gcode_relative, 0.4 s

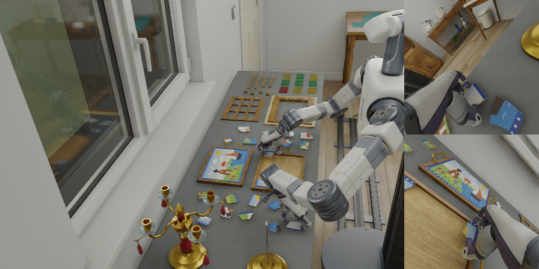R 502 -122 27, 0 1 -100, 100 0 0, 25, tips 16 19 107, 16 74 108, 6 45 63, -10 43 56, -22 42 51. L 352 304 4, 0 0 -100, 94 -35 0, 28, tips 17 -18 107, 17 -76 108, 6 -45 63, -10 -42 56, -22 -42 51. Base. Camera 313 1415 1126, 27 -81 -53, -96 -26 -9

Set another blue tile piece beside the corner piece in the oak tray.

T1 G91 G1 X-0.1 Y0.0 Z-2.3 A0.0 B0.0 C0.0 S10.0
T2 G91 G1 X0.0 Y0.0 Z0.0 A0.0 B0.0 C0.0 S12.9
